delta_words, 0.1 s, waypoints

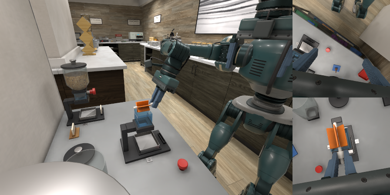R 31 248 451, -39 91 -13, -33 -1 94, 14. L 299 85 366, 0 100 0, 66 0 -75, 110. Base. Camera 461, 0 44 90, 100 -1 0

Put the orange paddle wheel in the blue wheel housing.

R right 1 down 31 away 1 tipaway 0 close 14 L right 0
